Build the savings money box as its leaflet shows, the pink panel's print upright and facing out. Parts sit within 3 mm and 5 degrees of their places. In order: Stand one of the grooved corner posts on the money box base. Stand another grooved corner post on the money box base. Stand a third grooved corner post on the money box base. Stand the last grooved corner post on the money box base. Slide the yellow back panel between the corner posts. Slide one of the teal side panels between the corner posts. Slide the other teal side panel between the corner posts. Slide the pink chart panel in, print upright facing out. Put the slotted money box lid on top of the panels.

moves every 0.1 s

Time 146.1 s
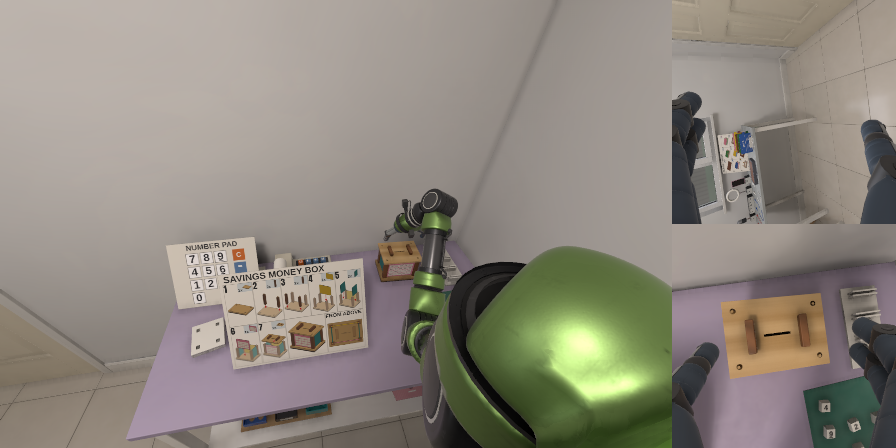C540 R562654419514585551598481505110t500436646i512563647m488563647e553647322 L342660243415544529542590485126t500575645i512426647m488426647e451664206 E465540

R495472480516500496500
R496480486508500498500
hold
hold
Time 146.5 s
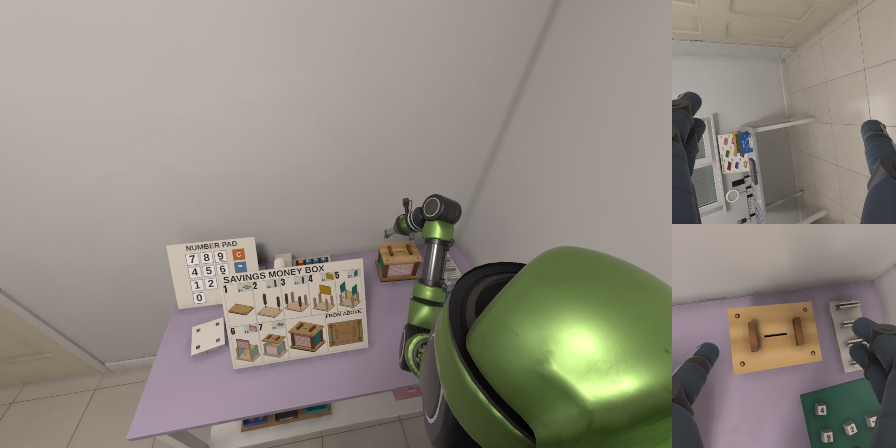C540 R561648415516579559598478503110t500436646i512563647m488563647e552652315 L342660243415544529542590485126t500575645i512426647m488426647e451664206 E465540

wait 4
R500498498
hold
hold
hold
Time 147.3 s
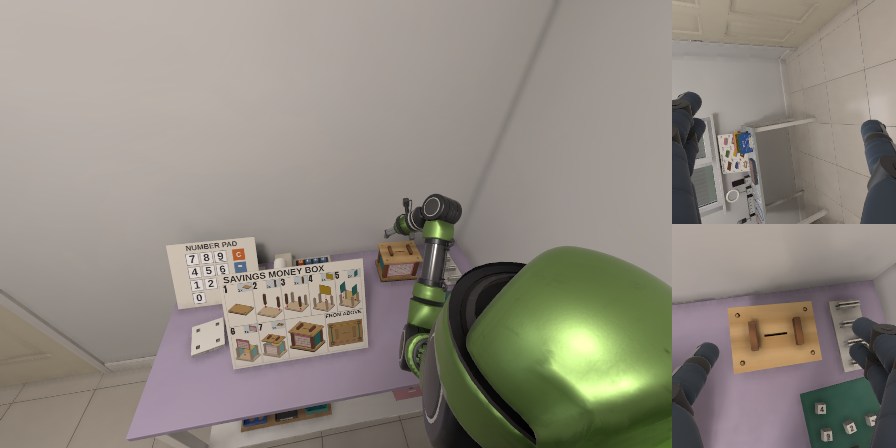C540 R561648414516579559598478503110t500436646i512563647m488563647e552652315 L342660243415544529542590485126t500575645i512426647m488426647e451664206 E465540

hold
hold
hold
hold
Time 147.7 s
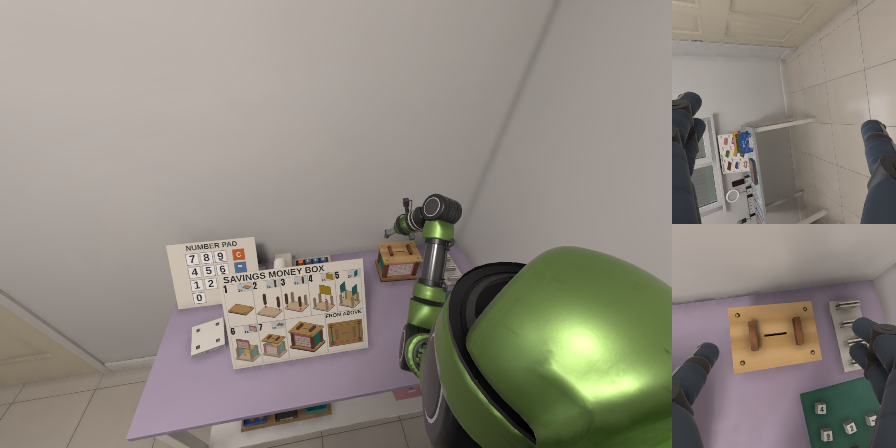C540 R561648414516579559598478503110t500436646i512563647m488563647e552652315 L342660243415544529542590485126t500575645i512426647m488426647e451664206 E465540

hold
hold
hold
hold
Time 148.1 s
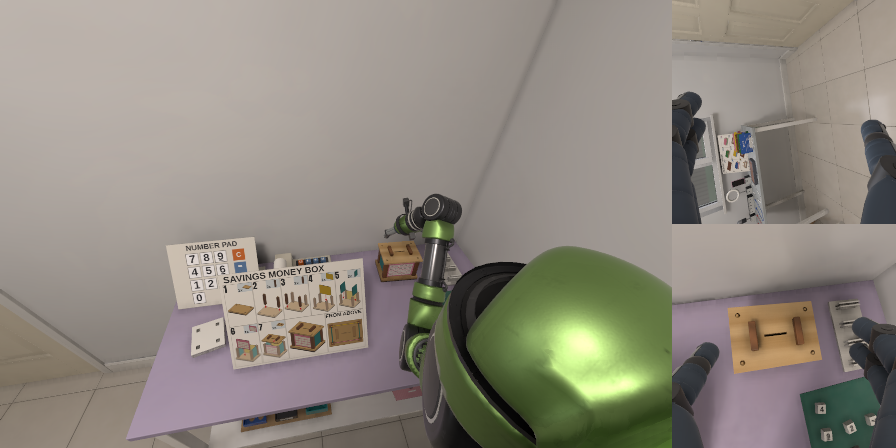C540 R561648414516579559598478503110t500436646i512563647m488563647e552652315 L342660243415544529542590485126t500575645i512426647m488426647e451664206 E465540

done
